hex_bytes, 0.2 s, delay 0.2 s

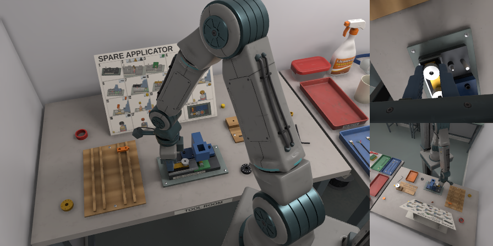R -64 807 599, 0 100 0, -3 0 100, 23. Base. Camera 1677, -2 72 69, 100 2 0

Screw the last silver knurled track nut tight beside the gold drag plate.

8037F7801804802D3DFFF800800800
